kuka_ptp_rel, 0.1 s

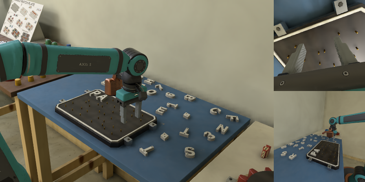R joints 37 -19 121 1 79 -97, 377 -234 68, 1 1 -100, -87 50 0, 58. Camera -517 -557 652, 85 29 -44, 34 -94 4

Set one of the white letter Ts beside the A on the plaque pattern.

PTP_REL {A1 3.57, A2 0.20, A3 -0.12, A4 0.04, A5 -0.10, A6 -2.85}
